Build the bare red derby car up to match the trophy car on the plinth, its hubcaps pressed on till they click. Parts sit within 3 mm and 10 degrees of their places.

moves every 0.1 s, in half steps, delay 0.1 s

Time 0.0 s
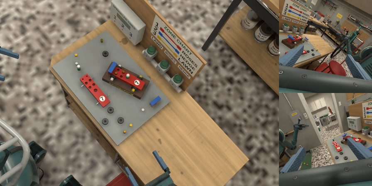C569 R535775286448507585585512551110e515819209 L415773367596507474477466409110e338826339

hold
B500502495
B501506483
B502511467
B503516452
B504521440
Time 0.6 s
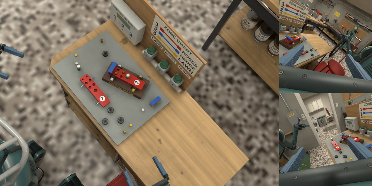C569 R535775280454507588588512545110e511819206 L420773369594507467471466410110e341826344

B505524433
B506524430
B506523432
B505521438
B503517449
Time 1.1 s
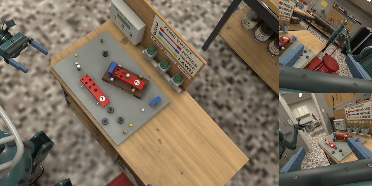C569 R529775260477507597597512522110e487819193 L439773374583507445450466420110e356826369

B502512463
B501507479
hold
hold
hold
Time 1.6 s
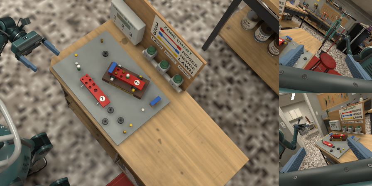C569 R525775252486507599598512513110e475819189 L447773374578507437443466425110e365826379

hold
hold
R500504500 L500504500
R500516500e500516500 L500516500e500516500
R500532500e500534500 L500532500e500534500
R500544500e500544500 L500544500e500544500
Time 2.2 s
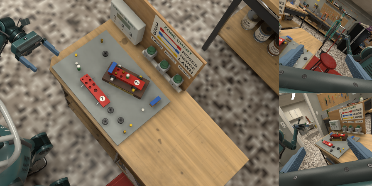C569 R525777252486507599598512513110e475820189 L447774374578507437443466425110e365828379

R500544500e500544500 L500544500e499544497
R500540500e500542500 L500540500e499542502
R500526500e503530499 L500526500e501530505
hold
hold
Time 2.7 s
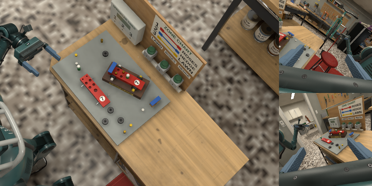C569 R525787252486507599598512513110e475831190 L447785374578507437443466425110e365838379

hold
hold
R500502500 L500502500
R498504508498498499460
R493510528497496498460
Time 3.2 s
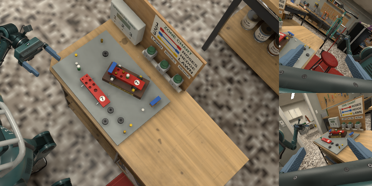C569 R525787252486507599598512513110e475831189 L447785374578507437443466425110e365839379

R489518551493494496460
R482528575488490493500
R475532590487486490500
R474536596485484489500
R475536599484486491500
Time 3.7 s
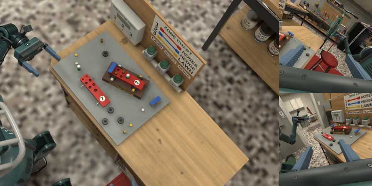C569 R520794270478517596597508521066e478831192 L447785374578507437443466425110e365839379

R475536599484486491500e536500542
R474538601484486491500e539502553
R476536602484486491500
R477536600485486489500
R477536600485486489500
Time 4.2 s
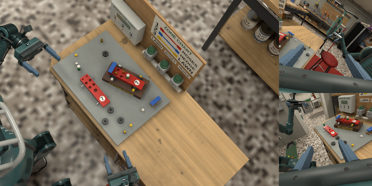C569 R513803297467533588594503534066e488831204 L447785374578507437443466425110e365839379

R477536600484486491500
R476536602484486491500
R477536600484486491500e528494588
R477536600485486489500e522490594
R477536600485484489500
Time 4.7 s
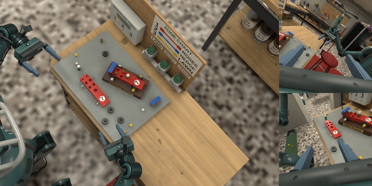C569 R506812324459548577588500547066e497829224 L447785374578507437443466425110e365839379

R477534600484484491500
R477534600484486491500
R477536600485486489500
R477536600485486489500
R477536600485486489500
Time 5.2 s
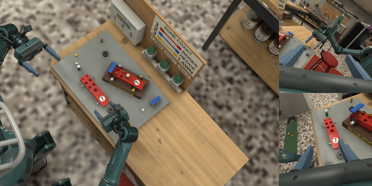C569 R499822351454562563580499560066e501822249 L447785374578507438443466425110e365839379

R475538594486488492500
R472544583490492494500
R471546566496496495500e468492563
R475540543499498497500
R480530526
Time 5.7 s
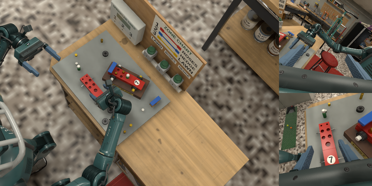C569 R491832372453570553575500567066e496814272 L447785374578507437443466425110e365838379

hold
hold
R500500500
hold
R498506503
R492516514
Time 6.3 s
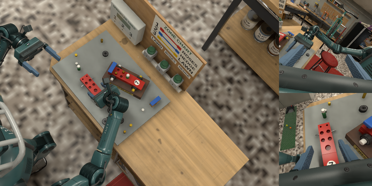C569 R490835374453571553575500567066e494815274 L447785374578507437443466425110e365838379

R488530521
R490542517
R495544509498500499500
R496538502
R499526502
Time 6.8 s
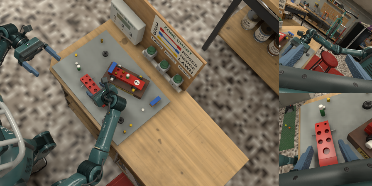C569 R488843378453571553574500567066e491816277 L447785374578507437443466425110e365838379

hold
R500504500
hold
hold
R501504498499500502460 L502480501500500500460
R501504498499500502460 L503454499500500500460
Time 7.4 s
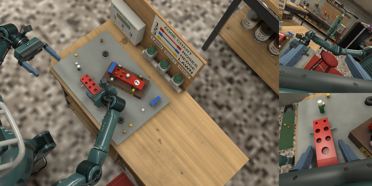C569 R487846378453571553574499567066e490817277 L447785374578507437443466425110e365838379

R501504498497500501460 L507430495503500502460
R501504498497500501460 L512416491505500503460
R501504498500500500460 L516406488508498502460
R501504498500500500490 L522404485510498503465
R501504498499500502490 L534412473513496505500
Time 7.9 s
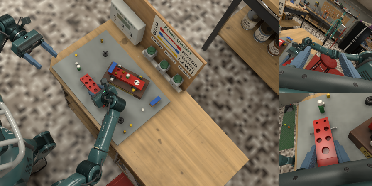C569 R487846378453571553574500567044e490817277 L449766373578511438444468424071e368824395

R501502498499500502490 L543424465518496508500
R501494498 L542452467518496508500
R501482498 L536478477516496509500e491400523
R500472500500500500500 L533490480512496507500e514440515
R500470500 L533492480513496505500e549472515
